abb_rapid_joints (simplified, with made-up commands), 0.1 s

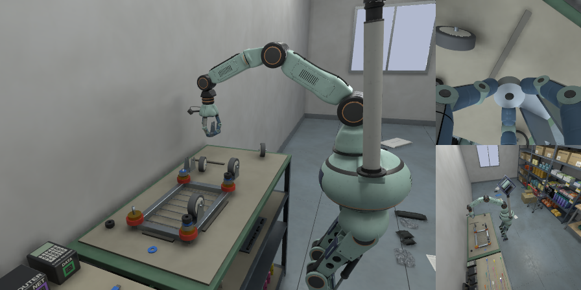R joints 3 45 65 0 64 89, 623 -31 167, 0 0 -100, -4 -100 0, 30, tips 0 -22 145, 20 12 146, -20 12 146. Torso joints 301. Base. Camera 17 1228 607, 39 -86 -34, -92 -40 -4
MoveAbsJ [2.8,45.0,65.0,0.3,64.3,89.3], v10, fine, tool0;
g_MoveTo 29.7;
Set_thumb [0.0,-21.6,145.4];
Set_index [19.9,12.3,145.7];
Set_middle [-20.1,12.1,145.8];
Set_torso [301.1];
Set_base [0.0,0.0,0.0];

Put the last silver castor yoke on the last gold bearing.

MoveAbsJ [2.7,44.9,65.0,0.2,64.4,89.4], v100, fine, tool0;
g_MoveTo 14.6;
Set_thumb [0.0,-5.5,138.2];
Set_index [-2.8,-0.2,131.8];
Set_middle [3.0,0.4,132.8];
Set_base [0.8,19.8,0.0];
